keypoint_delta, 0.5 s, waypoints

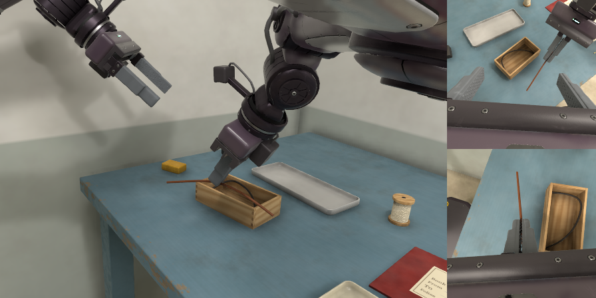R 3 243 567, -42 84 34, 52 -8 85, 2. L -109 124 650, 75 67 -2, -3 0 -100, 110. Camera 345, 2 33 94, 100 -5 0

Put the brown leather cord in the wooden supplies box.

R569498520545501544540493535 L500500500500501501500500501
